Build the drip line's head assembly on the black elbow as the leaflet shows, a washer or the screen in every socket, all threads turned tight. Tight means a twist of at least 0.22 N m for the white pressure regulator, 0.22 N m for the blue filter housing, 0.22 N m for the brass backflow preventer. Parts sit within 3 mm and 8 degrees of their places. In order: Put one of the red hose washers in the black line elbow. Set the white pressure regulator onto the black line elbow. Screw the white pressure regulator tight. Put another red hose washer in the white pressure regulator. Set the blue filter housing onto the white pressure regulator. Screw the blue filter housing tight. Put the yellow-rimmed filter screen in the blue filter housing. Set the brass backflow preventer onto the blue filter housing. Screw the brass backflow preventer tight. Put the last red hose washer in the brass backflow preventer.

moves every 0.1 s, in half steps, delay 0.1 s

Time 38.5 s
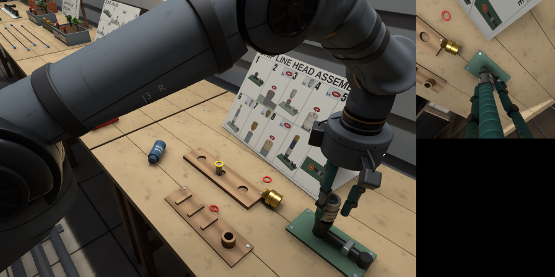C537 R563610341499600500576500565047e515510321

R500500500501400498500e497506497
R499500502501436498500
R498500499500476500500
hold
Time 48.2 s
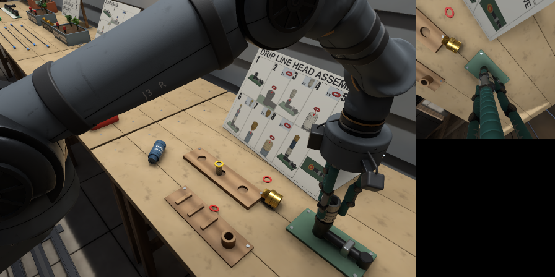C537 R563611341501600501584499555037e515508321

R500500500499612502500
R500500500499612502500e502504501
R500500500499610502500
R500500500499610502500
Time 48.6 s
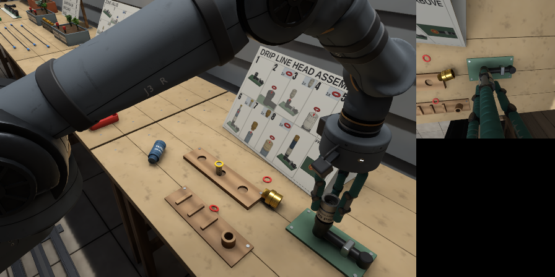C537 R563611341501600500597499474037e515508321

R500500500499612502500
R500500500499612502500
R500500500500610500500e501506498
R500500500500610500500
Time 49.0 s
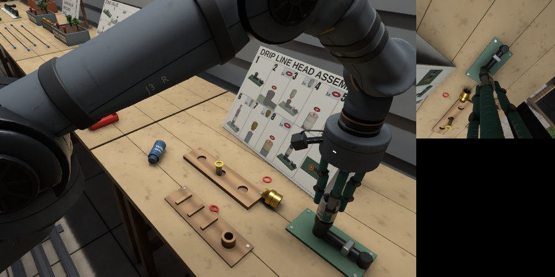C537 R563611341500600500546500411037e515507322

R500500500500612500500
R502500501500612500500
R502500501500612500500
R502500501500612500500
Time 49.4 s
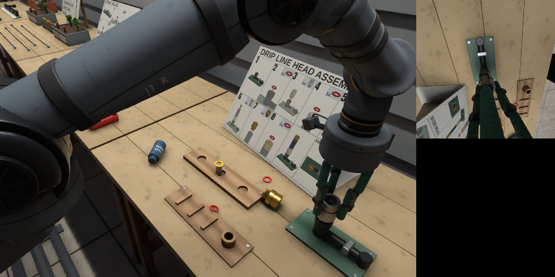C537 R563611341500600500466500406037e515508322

R502500501500612500500
R502500501499612502500
R502500501499612502500e500500500
R500500500500612500500
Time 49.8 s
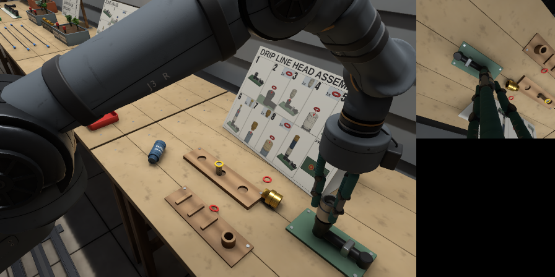C537 R563611342500600500407500462038e516507323

R500500500500610500500
R500500500500610500500
R500500500500608500500e501502498
R500500500500592500500
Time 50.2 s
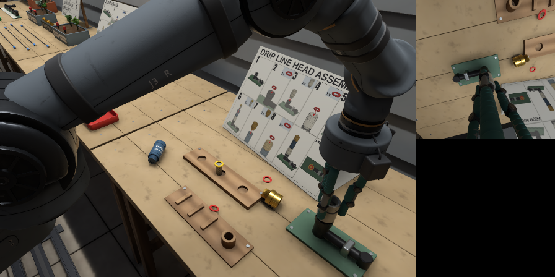C537 R563611342500600501410500543037e516506323

R500500500499572502500
R500500500499544502500
hold
hold
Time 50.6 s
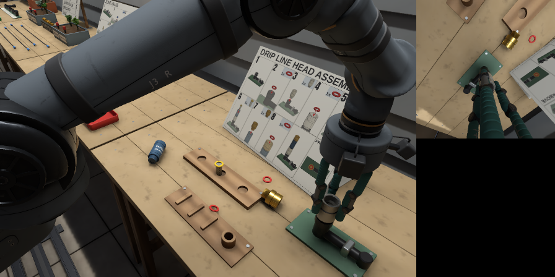C537 R563611342500600500443500582038e516506323

hold
hold
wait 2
R500500500500526500492
R500500500500546500500
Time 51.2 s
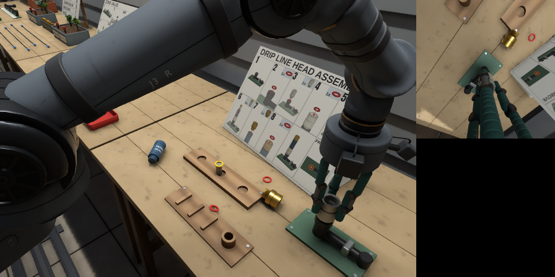C537 R563611341500600500445500584038e516506323

R500500500500548500500
R500500500500538500500
R502500501500524500500
hold
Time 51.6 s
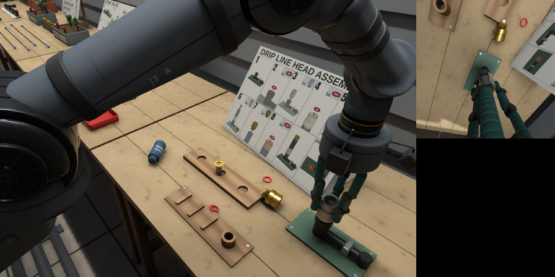C537 R563611341500600501471500596037e516506323

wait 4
R500500500500504500511
hold
hold
hold
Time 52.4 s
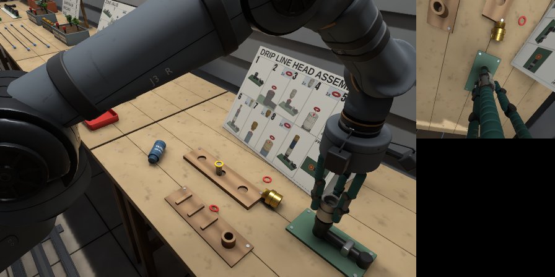C537 R563611342500600500473500596037e516506324

hold
hold
hold
hold
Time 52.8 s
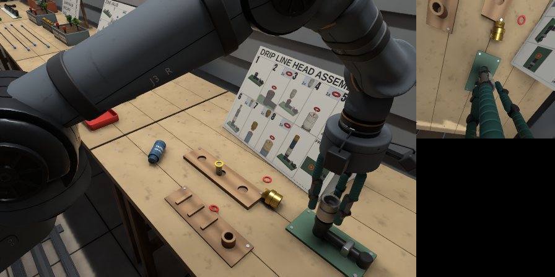C537 R563611341500600500475500597048e516506324

R500492500
R500480500
R500462500
R499448502500498500500
R494444513500490500500
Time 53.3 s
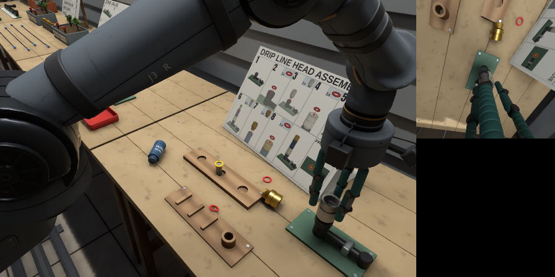C537 R563607341500600501475500597048e515503323

R486452527500480500500
R476474550500466500500
R470500566499456502497
R464526579499448502500
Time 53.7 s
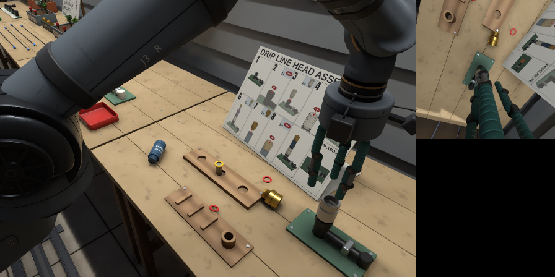C537 R560597347501600501461499592048e511497326

R463544583500444500496e490526551
R462556581501446498500
R463562577501446498500
R462566579500446500500
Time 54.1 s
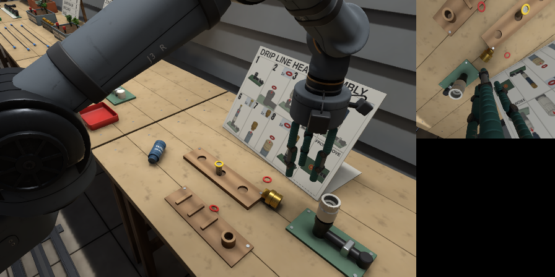C537 R552605364500600500428500569044e509502337

R465566578500448500500
R469558570502452501500
R472548559502460499497
R481534540502472499497
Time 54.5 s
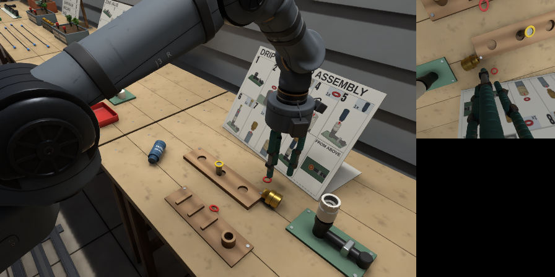C537 R544619381500600500407500537044e507511350

R487522526502484501500
R497510512502492501500
hold
hold
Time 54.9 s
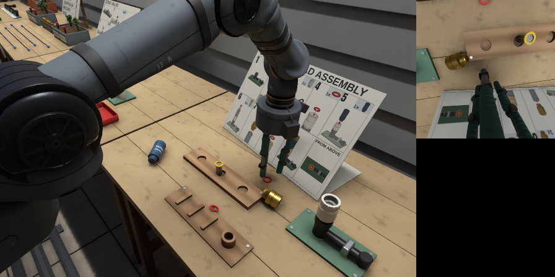C537 R541624387500600500403500522041e506515355

hold
hold
hold
hold
R500504500
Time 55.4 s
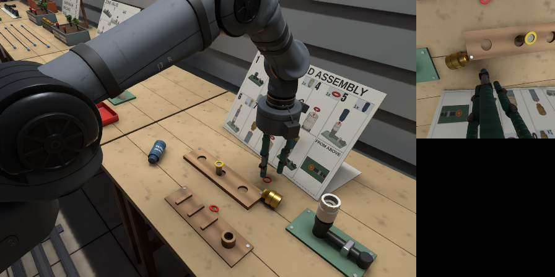C537 R541624387500600501403500522041e506515355

R498508499498500499500
R498518499
R498526499
R501530498
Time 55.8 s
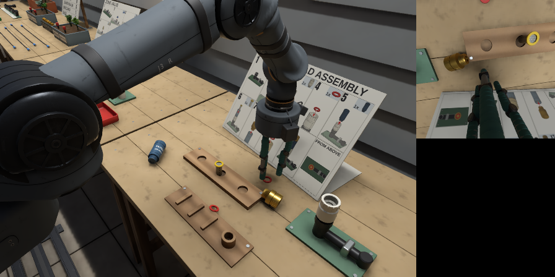C537 R541627387500600500403500522041e507517356

R502528499
R500522500
R499514502
R500508500
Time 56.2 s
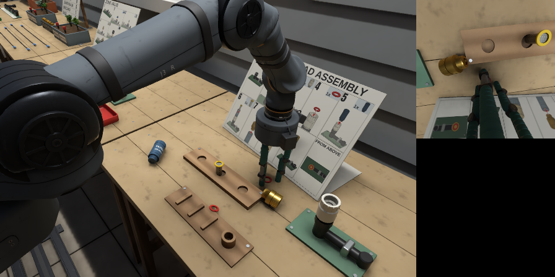C537 R541632387500600500403500522041e508521356

R500506500
hold
hold
hold
R500506500500500500490
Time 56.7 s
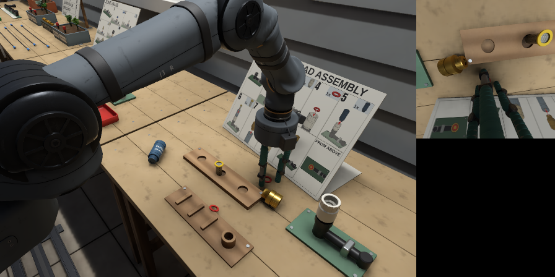C537 R541633387500600500403500522041e508521357

R500506500500500500490
R500506500498500499490
R500506500498500499490
R501506498500500500490
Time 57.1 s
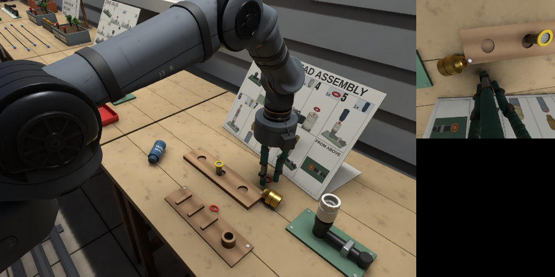C537 R541633387501600500403501522029e507521357

hold
hold
hold
hold
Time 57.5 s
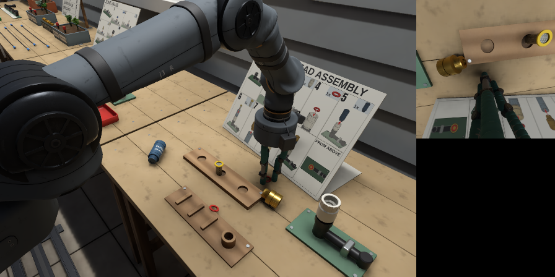C537 R541633387501600500403500522024e507521357

hold
R501496498
R501484496
R504464493500496500500
R507446483499490502500e498468477
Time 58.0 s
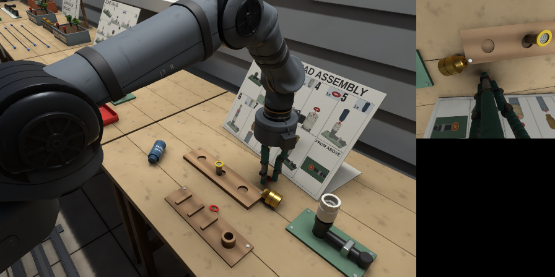C537 R541632387501600500403501522024e507520356

R516434465499478502500
R525432447499468502500
R533434430499458502500
R538434421498452501500
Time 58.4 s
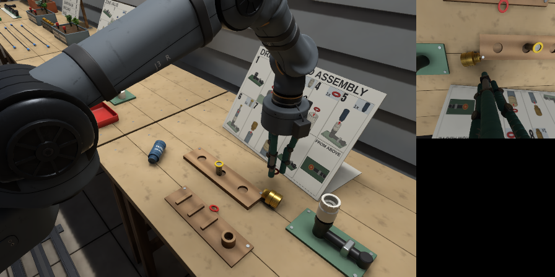C537 R544619380501600500400501507024e507511349

R539436417499450502500
R539438415500448500500
R540444413500446500500
R540454413498448501500
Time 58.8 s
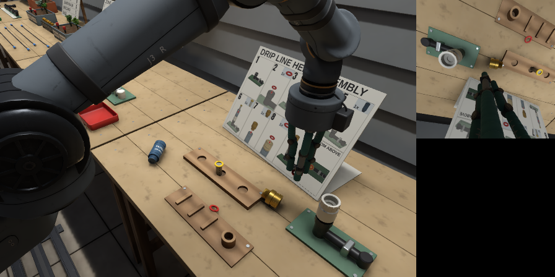C537 R553604362501600500405501470024e509501335

R538474421498452501500
R532494434500458500500
R523504454500468500500
R514508471500482500500
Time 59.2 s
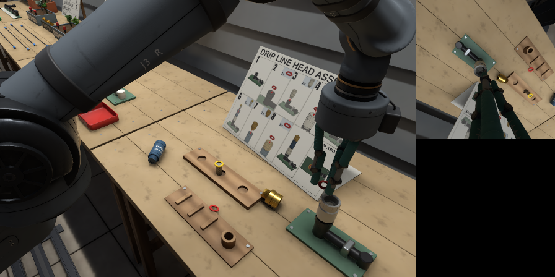C537 R561598345500600500421500439024e512499324

R507508488
hold
hold
hold
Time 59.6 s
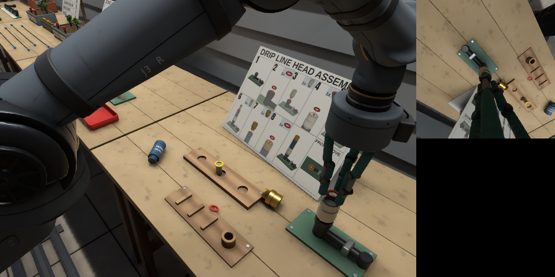C537 R563599341500600500426500433024e513500322

R499500502500498500500
hold
R500500500
hold
hold
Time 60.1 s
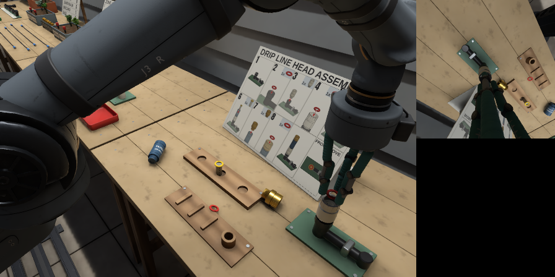C537 R563599341500600500427500432024e513500322

hold
R500502500
R500506500
R500512500
R502514501
R502512501
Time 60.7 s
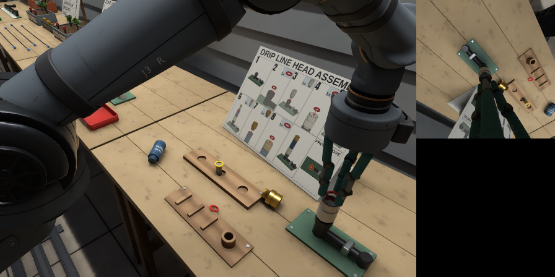C537 R563601341500600500427500432024e513501322

R500508500500500500510
R500504500500500500509
hold
R500500500
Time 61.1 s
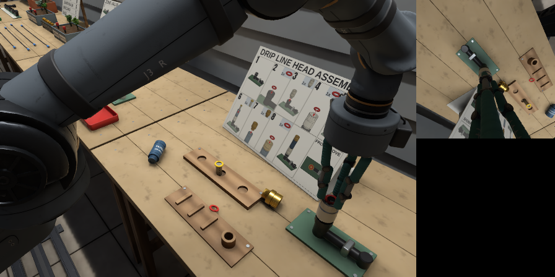C537 R563603342500600500427500432028e514502323

hold
hold
R499492502
R497484503500496500500
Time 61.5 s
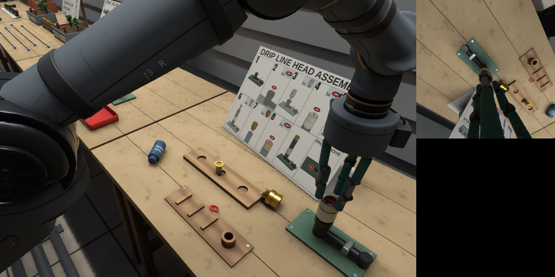C537 R563602342500600500427500432033e514502323

R482478514500486500500
R464478526498474499504
R444486545498458501500e467476522
R428498560498444501507e463480531
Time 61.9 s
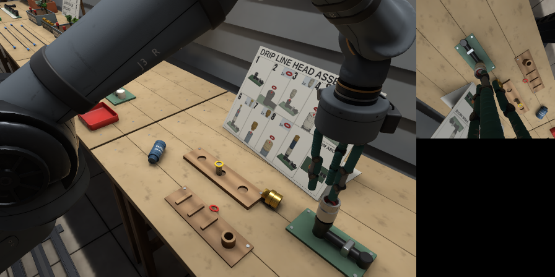C537 R558598345501600499437500422034e511498324

R416510567497436503500e459482539
R411516571497430503500e459484547
R411520571497430503500e460492549
R408522573497430505506
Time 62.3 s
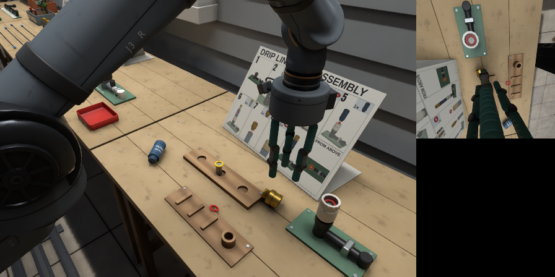C537 R539600360500600497481497402040e502494332

R409522571497430505500
R410522573497430505505
R411522571498432506500
R409522571498430508503
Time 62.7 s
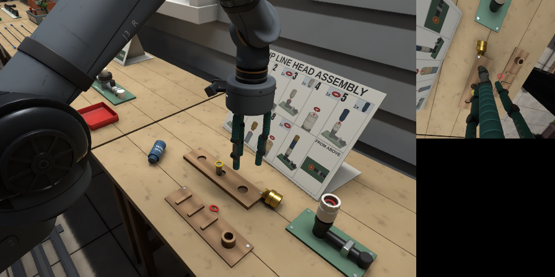C537 R520605376500600494534494406049e493493344

R409524571498430508500
R410524573498432508503
R410522573498430508500
R411522571498430508503e452524564
